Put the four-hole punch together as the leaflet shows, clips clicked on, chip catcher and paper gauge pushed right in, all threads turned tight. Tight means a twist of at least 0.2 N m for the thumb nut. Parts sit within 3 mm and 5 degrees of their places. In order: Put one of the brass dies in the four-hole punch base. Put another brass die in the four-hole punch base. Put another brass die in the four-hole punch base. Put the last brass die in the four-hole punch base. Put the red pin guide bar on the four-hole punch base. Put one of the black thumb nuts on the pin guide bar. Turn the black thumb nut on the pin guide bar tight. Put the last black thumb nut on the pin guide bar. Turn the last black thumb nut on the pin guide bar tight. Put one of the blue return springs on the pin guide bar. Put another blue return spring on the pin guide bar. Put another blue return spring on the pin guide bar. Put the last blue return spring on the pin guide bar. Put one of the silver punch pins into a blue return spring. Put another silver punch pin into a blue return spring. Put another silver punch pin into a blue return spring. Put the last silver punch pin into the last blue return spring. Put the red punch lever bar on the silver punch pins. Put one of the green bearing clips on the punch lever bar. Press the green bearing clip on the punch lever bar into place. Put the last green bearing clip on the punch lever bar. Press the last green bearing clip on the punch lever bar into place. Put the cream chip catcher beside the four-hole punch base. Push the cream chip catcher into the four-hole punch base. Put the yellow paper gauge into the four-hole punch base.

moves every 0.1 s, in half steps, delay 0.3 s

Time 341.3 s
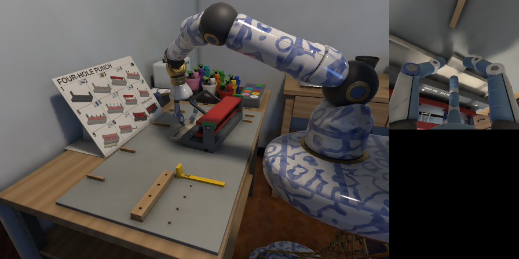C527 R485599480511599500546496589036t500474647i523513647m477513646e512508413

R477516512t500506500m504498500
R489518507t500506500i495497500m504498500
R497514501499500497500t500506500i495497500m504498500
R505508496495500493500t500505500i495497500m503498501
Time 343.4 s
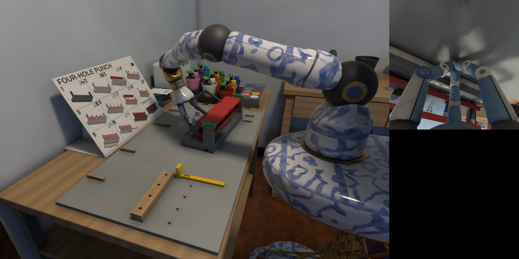C527 R492603478533593483546500589002t500490647i509505647m495505646e511519422

R464486519
R461486520m501500499
R476492514m503500499
Rm503500499
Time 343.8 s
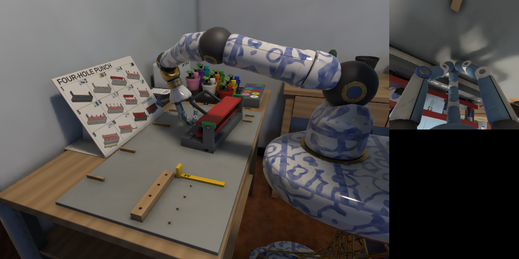C527 R489601480533593483546500589005t500490647i508505647m489505648e512521424

Rm502500499
hold
R500494500t500498500i502501500m499501500
R498470499t500492500i507504500m494504500
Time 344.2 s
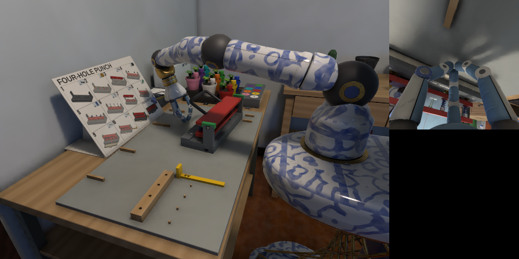C527 R485600482533593483546500589004t500490647i508505647m491505647e514526430

R499442497t500491500i508505500m492505500
R500416491
R501402482e504448477
R500398468501500503500e501436462
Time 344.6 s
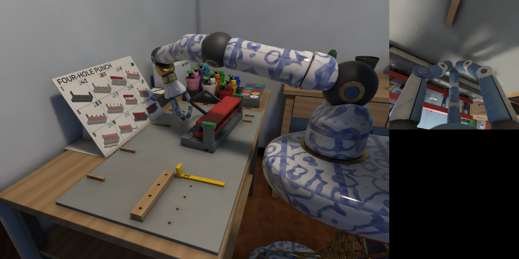C527 R485596482533593483546500589011t500486647i511507647m489506647e514525430

R499402453501498503500e504430445
R501420434502498505500e504426424
R501442413502496505500
R501470397503496506500
